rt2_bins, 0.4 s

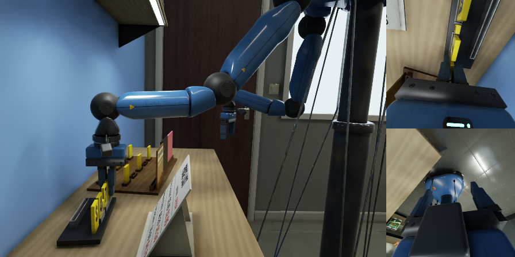R 432 -160 81, 0 0 -100, 0 -100 0, 94. L 425 634 48, 0 0 -100, 78 63 0, 11. Base. Camera -108 1079 326, 51 -84 -16, -85 -52 3

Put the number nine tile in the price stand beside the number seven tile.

0 128 128 128 128 128 128 0 128 128 128 128 129 128 168 128 128 128
